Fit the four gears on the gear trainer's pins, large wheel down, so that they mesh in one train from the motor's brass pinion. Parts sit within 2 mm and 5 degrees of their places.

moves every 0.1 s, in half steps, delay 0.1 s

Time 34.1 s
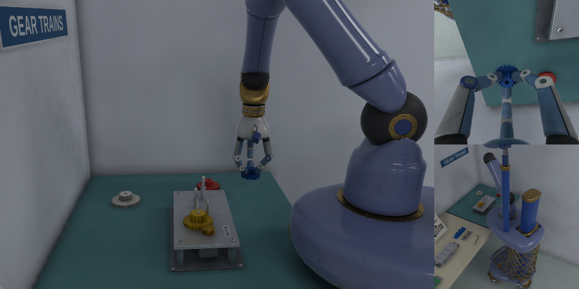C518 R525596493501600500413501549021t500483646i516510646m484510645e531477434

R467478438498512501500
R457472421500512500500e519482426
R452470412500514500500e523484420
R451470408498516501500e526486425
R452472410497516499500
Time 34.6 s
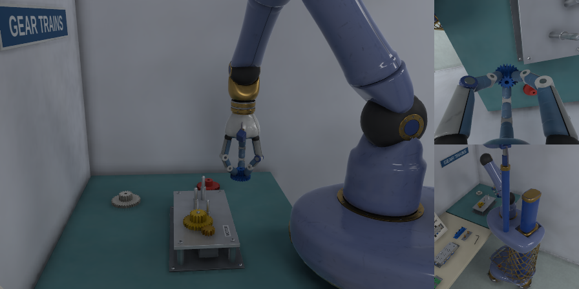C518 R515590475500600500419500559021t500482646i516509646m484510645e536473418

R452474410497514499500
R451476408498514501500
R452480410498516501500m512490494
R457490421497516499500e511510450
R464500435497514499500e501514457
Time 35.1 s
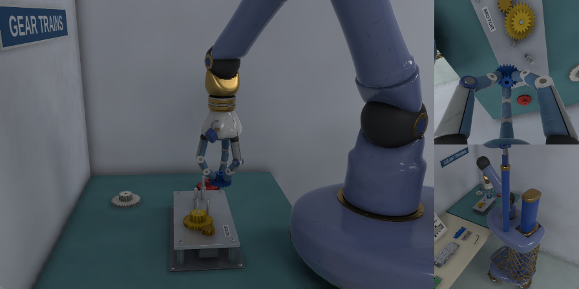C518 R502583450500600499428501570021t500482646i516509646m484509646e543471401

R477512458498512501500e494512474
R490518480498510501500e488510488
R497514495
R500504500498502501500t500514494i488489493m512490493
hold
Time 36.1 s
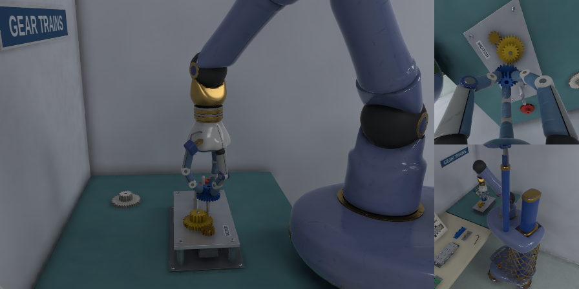C518 R497586440502600498436503577021t500482647i516509645m484509646e541475394

R503516501
R500518500
R500518500
R500516500t500514493m511489493
R500516500
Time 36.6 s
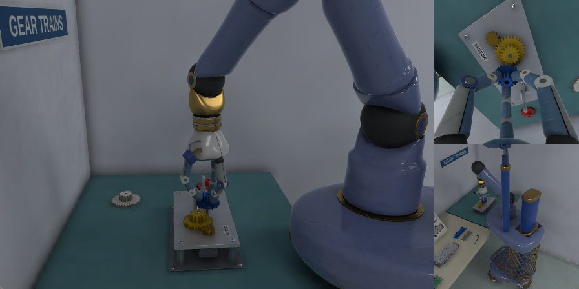C518 R497591440502600498436503577021t500482647i516509645m484509646e537477394

R500514500
R502512499
R502508499
R500504500
hold
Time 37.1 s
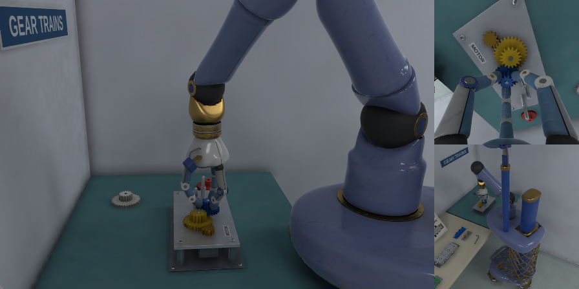C518 R497595440502600498436503577021t500482646i516509646m484509646e535478394

hold
Rt500511495i492492495m508492495
Rt500504499i497497499m503497499
Rt500499500i501500500m499500500
Rt500499500i501501500m499501500
Rt500498500i501501500m499501500
Rt500498500i502501500m498501500
Rt500494500i505503500m495503500
Rt500491499i509505500m492505500
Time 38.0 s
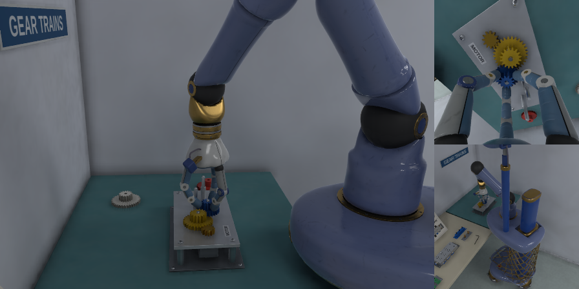C518 R497595440502600498436503577027t500479647i519511646m481511646e535479394

Ri507504500
hold
Rt500498500
hold
R500498500
R500482500
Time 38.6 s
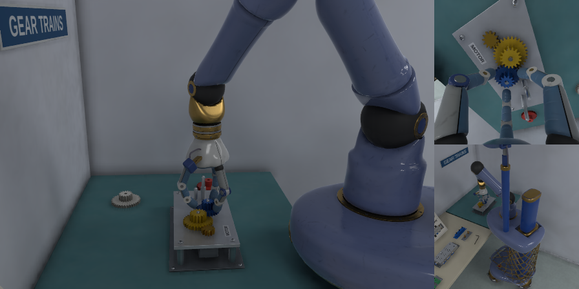C518 R497595440502600498436503577045t500470646i526515646m474515646e535479394

R495464504
R476458519502498499500
R452466534502496499500e478514506
R432482549500496500500e453530518
R423496557500496500500e439540530
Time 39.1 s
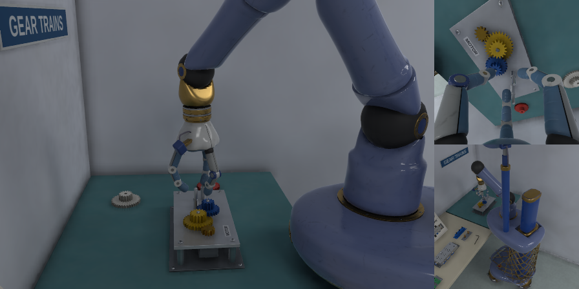C518 R490586445502600499435502576045t500470646i526515646m473515646e535478395

R419506562501494502500e434546539
R417512563e434550543
R418518560499496503500e437554549
R418524560500494504500e443558552
R419526562502494504500
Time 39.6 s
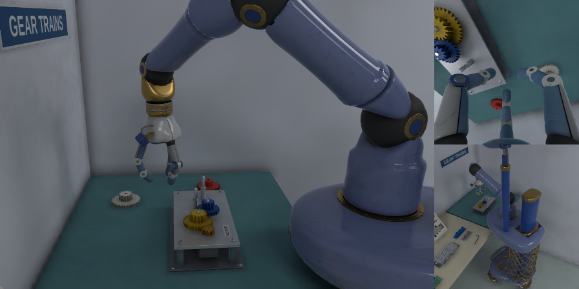C518 R468589461503600499431503573045t500470646i526515646m473515646e518491406

R421528561502494504500
R422534558
R424536555500496504500
R436536547500494504500
R451536537
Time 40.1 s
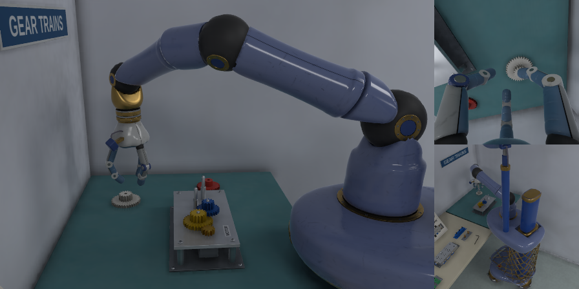C518 R447598476502600499428502569045t500470646i526515646m473515646e505510423

R471534523502496504500
R487528509502496504500
R495516503
hold
hold
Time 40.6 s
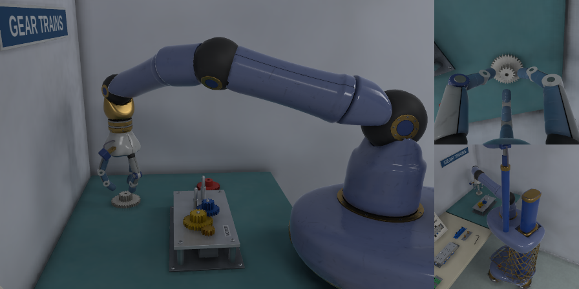C518 R442605480501600500426501567045t500470646i526515646m473515646e502520431

hold
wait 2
R504514498
R505530497
R504532498500498500500
R502526499e496514497
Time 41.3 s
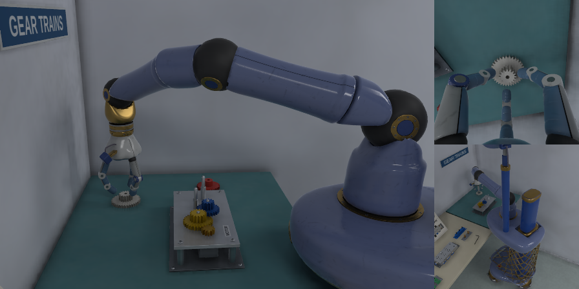C518 R442608480501600500426500567045t500470646i526515646m473515646e502521431

R503514501e497510495
hold
R500500500
hold
Rt500502500i499499500m502499500
Rt500504500i497498500m504498500
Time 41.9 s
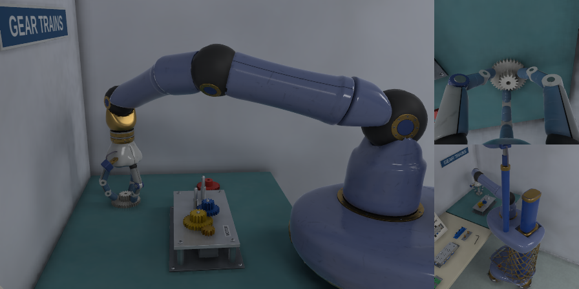C518 R442611480501600500425501566045t500470646i526515646m473515646e501523430

hold
Rt500504500i497498500m504498500
Rt500504500i497498500m504498500
Rt500504500i497498500m504498500
Rt500504500i501501500m500499500
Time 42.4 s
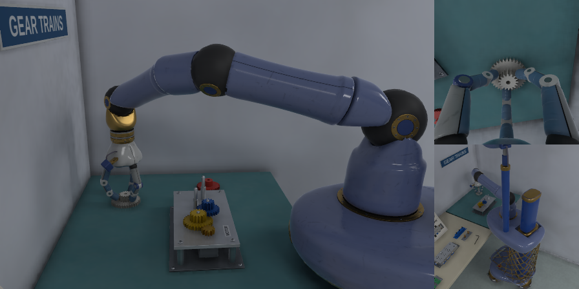C518 R442611480501600500425501566034t500476646i523513646m478513647e501523430

Rt500504500i501501500m499500499
Rt500504500
Rt500501499i496498499m505498498
Rt500505497i490494496m512494496
Rt500509495i484491493m518490492
Rt500511495i484492493
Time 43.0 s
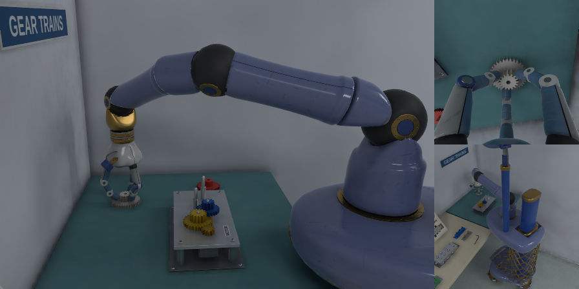C518 R442611480501600500425501566030t500480646i522512646m480512646e501523430

hold
Rm516491493
hold
Ri484494494
R500496500
R502486499
R505470497
R512450492
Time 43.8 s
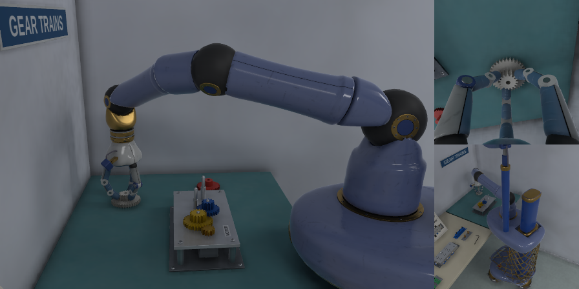C518 R442610480501600500425501566029t500480645i521511646m480511646e501522430

R517436489
R518442487500500500500
R515458490
R508478494i485494493m516490492
hold
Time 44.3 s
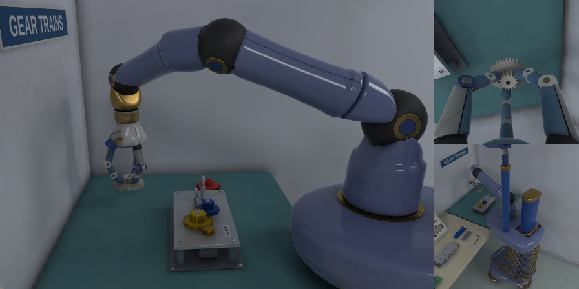C518 R446597477500600500425500566029t500480645i521512646m480511646e505511426

hold
hold
R515490490500494500500
R534482479500490500500e515466466
R554472465500486500500
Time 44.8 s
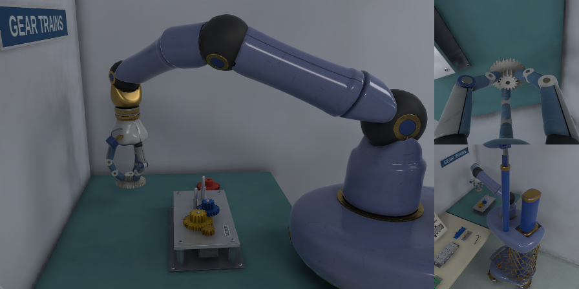C518 R448595477500600500424500565029t500480645i521512646m479511646e506509424

R566468457502484499500
R575464452502484499500
R577462449502482499500
R581464447501482497500e561432452
R581466447501482497500e564438458
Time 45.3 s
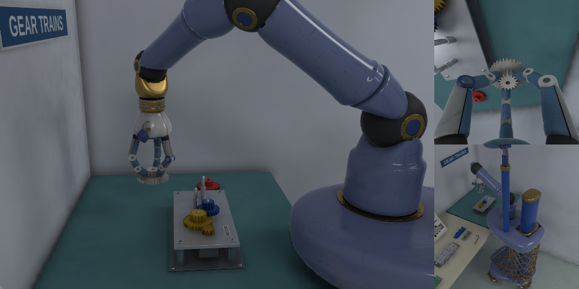C518 R465587465498600501415498553029t500480645i521512646m479510646e517491411

R579470448499480498500e570440466
R577476449499480498500
R567486456501482497500
R554496465501484497500
R534508479501486497500
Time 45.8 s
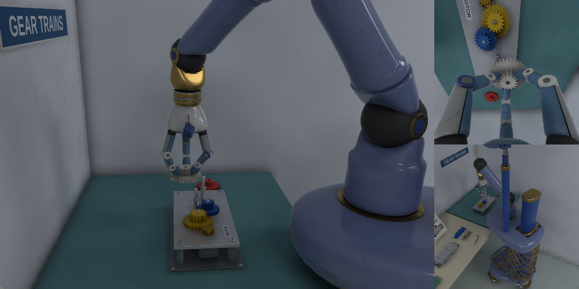C518 R486580452498600502408497538029t500480645i521512646m479510646e536475403

R515516490501488497500
R503512496499492498500
hold
hold
R501506502501500497500
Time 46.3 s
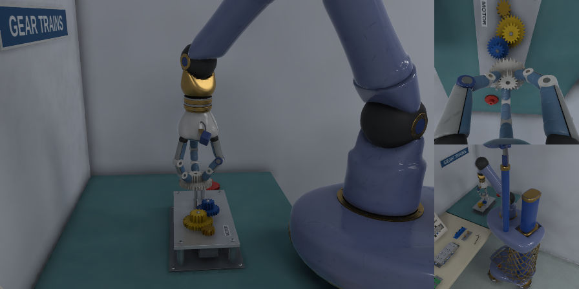C518 R490583449498600502404498530029t500480645i521512646m479510646e540473403

R501512502
R500514500
R500514500500498500500
R500516500
R500518500
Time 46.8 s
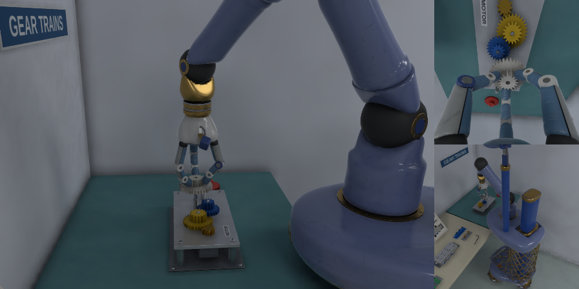C518 R490586449500600502404499529029t500480645i521512646m479510646e537474403

R502518499t499511495i486492493m517492492
R502516499
R500514500
R500514500
R500512500
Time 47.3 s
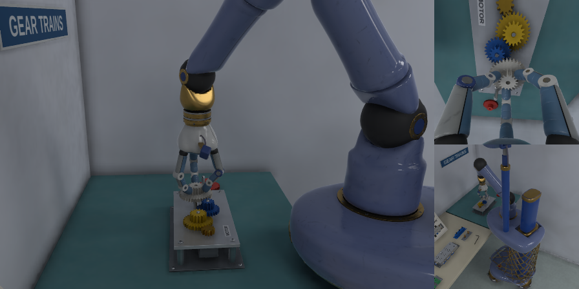C518 R490590449500600502404499529029t500480645i521511646m479511646e534476403

R500508500
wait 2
R500500500
Rt499510496i486494494
Rt499508497i489495496m512493495
Rt500503499i496498499m504497499
Rt500499500i501500500m500501500
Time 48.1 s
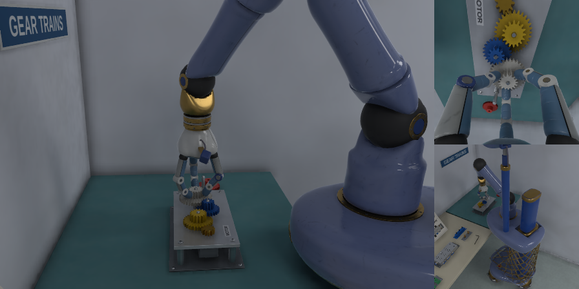C518 R490592449500600502404499529030t500479646i522512646m479511647e533477403

Rt500499500i501501500m499501500
Rt500498500i501501500m499501500
Rt500498500i502501500m498501500
Rt500494500i504503500m496502500
Rt500494500m496503499
Rt500494500i502502500
Rm499501500
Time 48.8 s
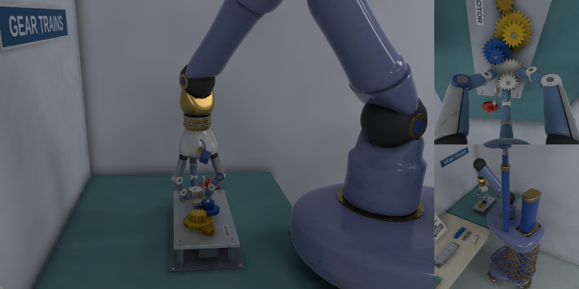C518 R490592449500600502404499529042t500472646i526515646m474514646e533477403

R500496500
R500480500t500499501e512494492
R501464506e519488493
R503460530500502500500e513488509
R506468557e500494527
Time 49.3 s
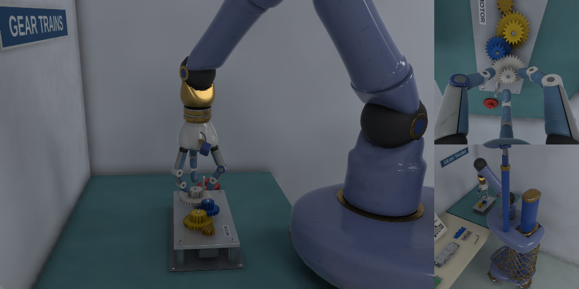C518 R490587451499600502404499529045t500469647i526515646m473515647e535475403

R506488581500504500500e478506542
R509506596e464516553
R512518601499502498500e456526560
R512526601497504499500e456532564
R511532599e457534568
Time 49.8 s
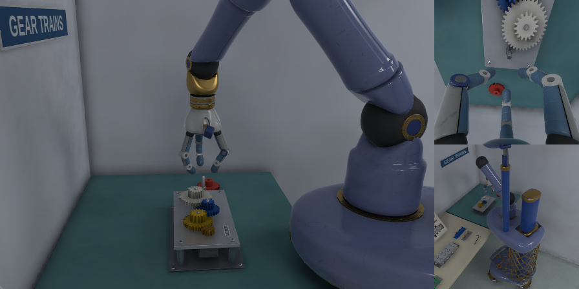C518 R492586472500600501405500531045t500469647i526515646m473515647e529478414

R510536598500504500500e461538570
R510540593e465542570
R510542589501504502500e472544570
R507542574
R506540557501502502500
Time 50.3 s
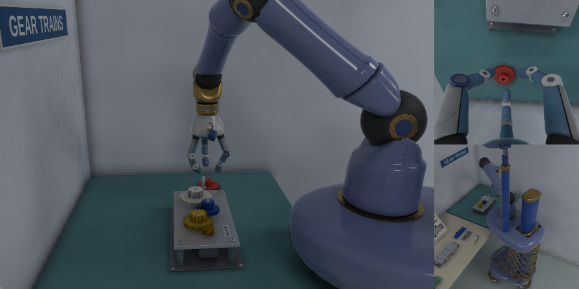C518 R495598500501600500406501535045t500469647i526515646m473515647e519489434

R502536532500502500500
R502528513500502500500
R502516504
R500504500
hold
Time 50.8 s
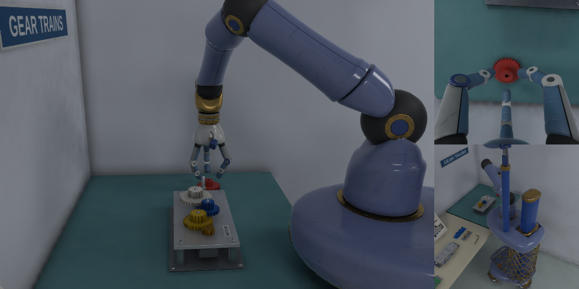C518 R496605506501600499407501536045t500469647i526515646m473515647e516496443

hold
hold
hold
R501514502
R500528504
R500530504
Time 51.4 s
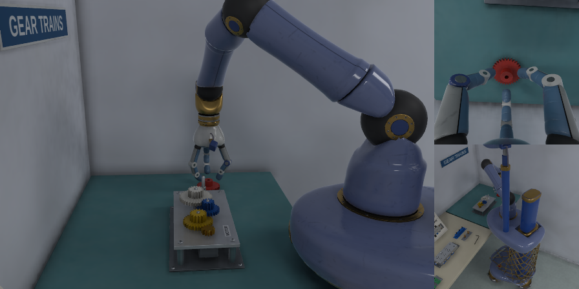C518 R496607506500600500407500536045t500469647i526515646m473515647e515497443

R501522502
R500512500
hold
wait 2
Rt500506500i496498500m504498500
hold
